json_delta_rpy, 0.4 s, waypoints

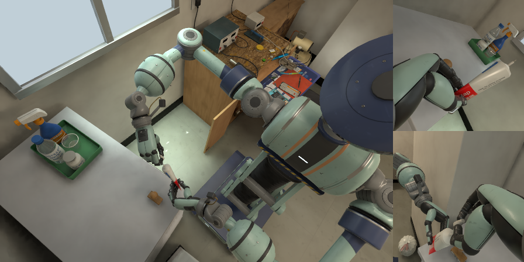R 412 -344 1080, -6 48 -87, 68 66 32, 2, tips 18 34 107, 19 56 108, 7 45 63, -10 43 56. L 411 -273 951, -41 -81 -41, -91 36 20, 7, tips 15 -35 125, 21 -57 126, 4 -56 125, -13 -52 122. Camera 557 -120 1785, -39 -27 -88, -68 72 8

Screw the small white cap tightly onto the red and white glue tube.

{"right": {"position": {"x": 3.7, "y": 8.5, "z": -9.2}, "rotation": {"roll": 0.1, "pitch": -0.3, "yaw": -0.1}, "grip": 0.00, "thumb": {"thumb_x": 0.4, "thumb_y": 4.9, "thumb_z": -2.8}, "index": {"index_x": 1.3, "index_y": -6.1, "index_z": -3.4}, "middle": {"middle_x": 0.0, "middle_y": -0.8, "middle_z": 0.7}, "ring": {"ring_x": 0.1, "ring_y": -1.7, "ring_z": 1.5}}, "left": {"position": {"x": -0.4, "y": 0.0, "z": 0.3}, "rotation": {"roll": -0.1, "pitch": -0.4, "yaw": 0.1}, "grip": 0.00, "thumb": {"thumb_x": 1.8, "thumb_y": -18.0, "thumb_z": -6.0}, "index": {"index_x": -0.8, "index_y": 13.9, "index_z": -5.8}, "middle": {"middle_x": 0.1, "middle_y": 0.8, "middle_z": -0.2}, "ring": {"ring_x": 0.9, "ring_y": 3.2, "ring_z": -1.1}}}
